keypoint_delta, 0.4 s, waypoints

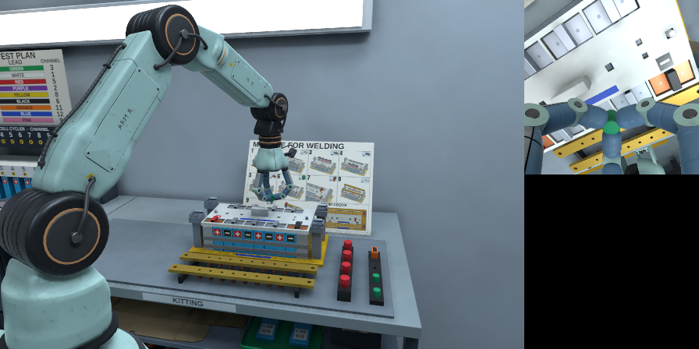R 15 360 975, 0 100 0, 27 0 -96, 10, tips 0 -13 132, 11 6 132, -12 7 132. Base. Camera 526, -1 28 96, 100 3 0

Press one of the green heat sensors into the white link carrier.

R397522549503499491498499510t500510493i486492488m515491488 B500500500
